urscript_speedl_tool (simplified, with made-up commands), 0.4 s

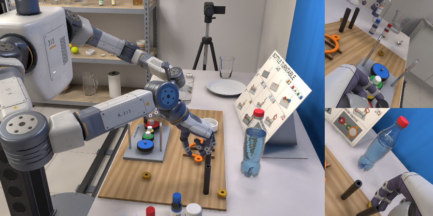R 95 537 759, 0 100 0, 98 0 19, 21, tips 15 28 124, 24 65 125, 6 65 125, -10 40 66, -21 39 60. L -59 599 1089, -82 43 -38, -47 -12 88, 6, tips 16 -32 124, 16 -62 125, 6 -45 63, -10 -43 56, -22 -42 51. Camera 689, 0 46 89, 100 0 0

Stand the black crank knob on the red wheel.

right: speedl(in_tool([0.000, 0.000, 0.000, 0.00, 0.00, 0.00]), a=5)
right: rq_move(197)
right: set_thumb([0.000, 0.000, 0.000])
right: set_index([0.000, 0.000, 0.000])
right: set_middle([0.000, 0.000, 0.000])
right: set_ring([0.000, 0.000, 0.000])
right: set_little([0.000, 0.000, 0.000])
left: speedl(in_tool([0.003, 0.007, -0.007, 0.00, 0.00, 0.00]), a=5)
left: rq_move(255)
left: set_thumb([0.000, 0.000, 0.000])
left: set_index([0.000, 0.000, 0.000])
left: set_middle([0.000, 0.000, 0.000])
left: set_ring([0.000, 0.000, 0.000])
left: set_little([0.000, 0.000, 0.000])
